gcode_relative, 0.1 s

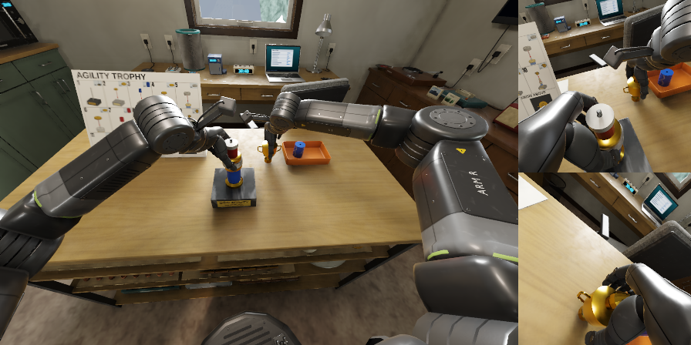R 639 -252 69, 0 -1 -100, 97 -25 0, 74, tips 15 2 124, 21 91 125, 4 91 125, -12 92 121, -28 93 108. L 522 -90 147, -9 -44 -89, -98 18 1, 50, tips 15 -15 124, 21 -80 125, 4 -81 125, -12 -74 122, -27 -77 110. Base. Camera 156 -29 470, 65 -26 -71, -32 -95 5

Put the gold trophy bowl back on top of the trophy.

T1 G91 G1 X0.0 Y0.0 Z0.0 A0.0 B0.0 C0.0 S74.2
T2 G91 G1 X0.6 Y-0.2 Z-0.3 A0.0 B0.0 C0.0 S35.2
T2 M100 (ring) -0.1 3.0 -0.9
